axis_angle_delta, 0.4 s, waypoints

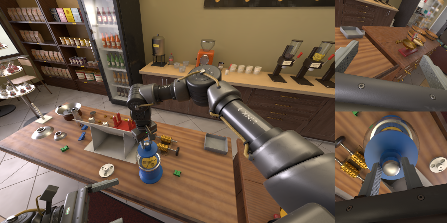R 572 -65 279, 0 0 -100, -41 91 0, 37. L 312 65 394, 7 -99 -11, -98 -9 20, 110. Base. Camera 132 -28 816, 75 -25 -61, -32 -95 0

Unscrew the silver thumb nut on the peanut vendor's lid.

right position: 0.0 -0.1 0.0; rotation: 0.00 0.01 -1.00 6.9; gripper: 1.2
left position: 0.0 0.0 0.0
base: 0.0 0.0 0.0
